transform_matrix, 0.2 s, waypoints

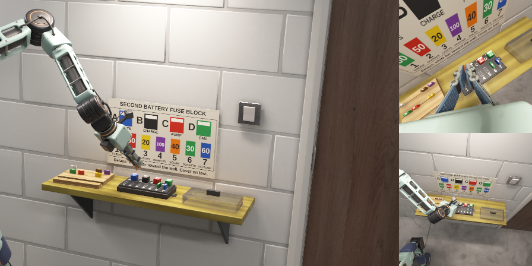R 306 -521 841, 58 -39 -72, -55 -83 0, 5. Base. Camera -1355 -839 1355, 97 6 -23, 8 -100 6
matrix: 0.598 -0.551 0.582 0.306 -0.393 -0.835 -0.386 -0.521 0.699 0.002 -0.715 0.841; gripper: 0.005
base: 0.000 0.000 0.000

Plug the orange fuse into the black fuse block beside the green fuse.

matrix: 0.649 -0.406 0.644 0.291 -0.291 -0.914 -0.283 -0.548 0.703 -0.003 -0.711 0.841; gripper: 0.000
